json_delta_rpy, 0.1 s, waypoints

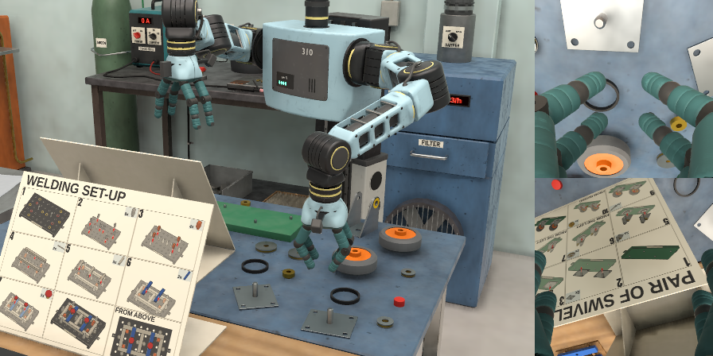R 549 56 1134, 0 0 -100, 0 100 0, 112, tips 19 -66 131, 19 66 131, -19 66 131, -19 -66 131. L 521 436 914, -7 -5 -100, 49 -87 1, 26, tips 19 21 131, 19 -21 131, -19 -21 131, -19 20 131. Base. Camera 1463 1202 1495, -68 -66 -33, -70 71 1

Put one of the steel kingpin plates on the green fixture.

{"right": {"position": {"x": 0.0, "y": -0.2, "z": -0.3}, "rotation": {"roll": 0.1, "pitch": 0.0, "yaw": 0.0}}, "left": {"position": {"x": 9.6, "y": 30.3, "z": -20.9}, "rotation": {"roll": 2.0, "pitch": -2.8, "yaw": 4.0}, "thumb": {"thumb_x": 0.0, "thumb_y": -0.3, "thumb_z": 0.5}, "index": {"index_x": 0.0, "index_y": -0.4, "index_z": 0.1}, "middle": {"middle_x": 0.0, "middle_y": -0.4, "middle_z": 0.1}, "ring": {"ring_x": 0.0, "ring_y": 0.4, "ring_z": 0.1}}, "base": {"forward": 0.0, "left": -0.4, "turn_left": 0.0}}
